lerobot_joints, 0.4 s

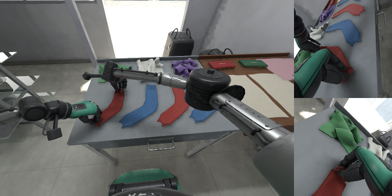R joints 83 -1 -90 66 42 -71 73, 586 119 821, -3 0 -100, 100 2 -3, 0, tips 16 37 125, 22 52 126, 5 50 127, -12 47 122, -28 49 109. L joints 64 84 -79 129 81 -37 -13, 389 200 822, 1 -2 -100, -57 82 -2, 0, tips 13 -37 125, 18 -51 125, 3 -49 125, -12 -47 122, -27 -49 109. Torso joints 222. Base. Head -5 42. Camera 148 -7 1266, 63 -6 -77, -9 -100 1
{"right_j1.pos": 83.3, "right_j2.pos": -1.0, "right_j3.pos": -90.0, "right_j4.pos": 65.5, "right_j5.pos": 41.8, "right_j6.pos": -71.4, "right_j7.pos": 73.3, "right_grip.pos": 0, "right_thumb_x.pos": 15.7, "right_thumb_y.pos": 37.1, "right_thumb_z.pos": 124.8, "right_index_x.pos": 21.7, "right_index_y.pos": 51.7, "right_index_z.pos": 125.7, "right_middle_x.pos": 4.6, "right_middle_y.pos": 50.0, "right_middle_z.pos": 126.6, "right_ring_x.pos": -12.4, "right_ring_y.pos": 46.6, "right_ring_z.pos": 122.1, "right_little_x.pos": -28.0, "right_little_y.pos": 49.2, "right_little_z.pos": 109.4, "left_j1.pos": 64.2, "left_j2.pos": 84.3, "left_j3.pos": -78.5, "left_j4.pos": 129.4, "left_j5.pos": 81.1, "left_j6.pos": -37.0, "left_j7.pos": -13.0, "left_grip.pos": 0, "left_thumb_x.pos": 12.7, "left_thumb_y.pos": -36.7, "left_thumb_z.pos": 124.7, "left_index_x.pos": 17.9, "left_index_y.pos": -50.9, "left_index_z.pos": 125.4, "left_middle_x.pos": 3.0, "left_middle_y.pos": -49.0, "left_middle_z.pos": 125.4, "left_ring_x.pos": -12.3, "left_ring_y.pos": -47.3, "left_ring_z.pos": 121.9, "left_little_x.pos": -27.1, "left_little_y.pos": -49.0, "left_little_z.pos": 109.4, "t1.pos": 221.9, "forward.pos": 0.0, "left.pos": 0.0, "turn_left.pos": 0.0, "pan.pos": -5.0, "tilt.pos": 42.1}

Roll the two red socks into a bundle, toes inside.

{"right_j1.pos": 85.9, "right_j2.pos": 0.0, "right_j3.pos": -87.3, "right_j4.pos": 68.2, "right_j5.pos": 43.6, "right_j6.pos": -75.1, "right_j7.pos": 72.0, "right_grip.pos": 0, "right_thumb_x.pos": 17.4, "right_thumb_y.pos": 60.9, "right_thumb_z.pos": 115.0, "right_index_x.pos": 20.0, "right_index_y.pos": 39.1, "right_index_z.pos": 120.7, "right_middle_x.pos": 4.9, "right_middle_y.pos": 41.4, "right_middle_z.pos": 122.3, "right_ring_x.pos": -12.4, "right_ring_y.pos": 47.4, "right_ring_z.pos": 122.0, "right_little_x.pos": -27.8, "right_little_y.pos": 49.9, "right_little_z.pos": 109.4, "left_j1.pos": 66.9, "left_j2.pos": 86.5, "left_j3.pos": -75.0, "left_j4.pos": 131.8, "left_j5.pos": 85.8, "left_j6.pos": -41.4, "left_j7.pos": -13.2, "left_grip.pos": 0, "left_thumb_x.pos": 17.2, "left_thumb_y.pos": -59.4, "left_thumb_z.pos": 116.0, "left_index_x.pos": 19.3, "left_index_y.pos": -38.1, "left_index_z.pos": 120.4, "left_middle_x.pos": 4.3, "left_middle_y.pos": -42.2, "left_middle_z.pos": 122.1, "left_ring_x.pos": -12.3, "left_ring_y.pos": -47.4, "left_ring_z.pos": 121.9, "left_little_x.pos": -27.5, "left_little_y.pos": -49.8, "left_little_z.pos": 109.4, "t1.pos": 222.2, "forward.pos": -0.1, "left.pos": 0.0, "turn_left.pos": 0.0, "pan.pos": -5.0, "tilt.pos": 42.2}
